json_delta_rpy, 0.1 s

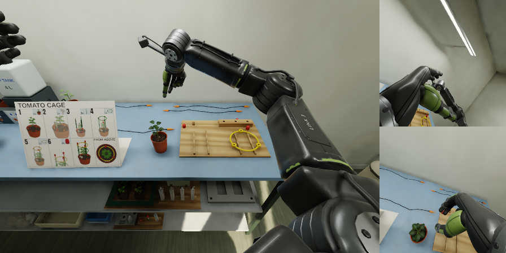R 637 -246 1134, 14 28 -95, 78 -62 -7, 30, tips 13 23 125, 22 68 125, 5 68 125, -10 40 66, -22 39 60. L 400 75 1380, -33 -94 7, -90 29 -34, 96, tips 15 12 123, 21 -106 124, 4 -106 125, -13 -107 122, -28 -104 102. Base. Head -30 40. Camera 98 -43 1426, 66 -38 -64, -50 -87 0

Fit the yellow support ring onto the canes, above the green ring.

{"right": {"position": {"x": -3.7, "y": -11.7, "z": -8.0}, "grip": 0.34, "thumb": {"thumb_x": 0.3, "thumb_y": 0.0, "thumb_z": -1.0}}, "left": {"position": {"x": 0.1, "y": 0.3, "z": 0.0}}}
